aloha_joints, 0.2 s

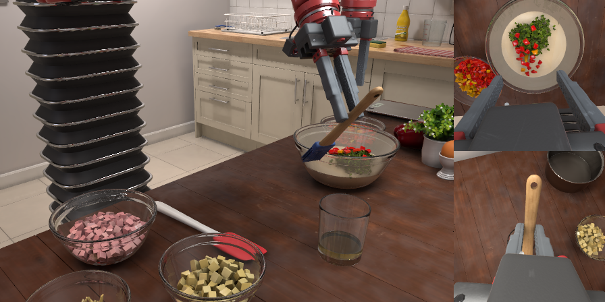R joints 14 32 -20 1 -25 -25 53, 841 -81 246, 56 -24 -79, -40 -92 0, 16. L joints 45 34 -27 2 10 -35 12, 682 206 220, 0 0 -100, 0 -100 0, 80. Torso joints 726. Camera 1125 -613 415, -66 66 -37, 71 71 0
[0.790, 0.591, -0.479, 0.037, 0.171, -0.611, 0.203, 1.00, 0.240, 0.564, -0.355, 0.009, -0.433, -0.429, 0.928, 0.20, 0.726]

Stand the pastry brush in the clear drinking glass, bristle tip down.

[0.789, 0.591, -0.477, 0.039, 0.173, -0.613, 0.203, 1.00, 0.099, 0.543, -0.262, -0.008, -0.655, -0.345, 0.998, 0.00, 0.724]
